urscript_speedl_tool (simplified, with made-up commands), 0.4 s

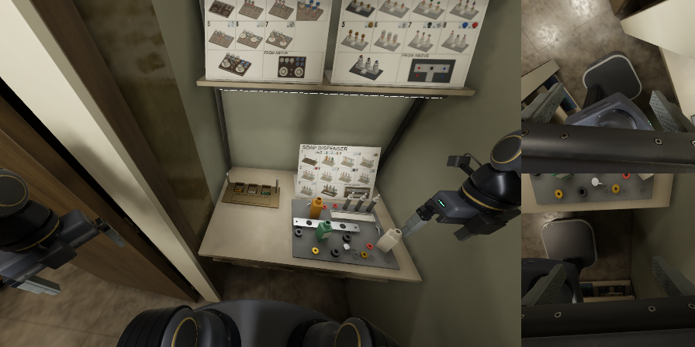R 400 373 199, 0 100 0, 100 0 -7, 110. L -370 396 143, 0 100 0, 63 0 78, 110. Base. Head 4 43. Camera 786, 0 68 73, 100 0 0

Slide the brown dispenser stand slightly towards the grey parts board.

right: speedl(in_tool([0.004, -0.003, 0.000, 0.00, 0.00, 0.00]), a=5)
right: rq_move(0)
left: speedl(in_tool([0.005, 0.002, 0.002, 0.00, -0.01, 0.00]), a=5)
left: rq_move(0)
set_base([0.123, 0.132, 0.520])
set_head([0.00, 0.00])
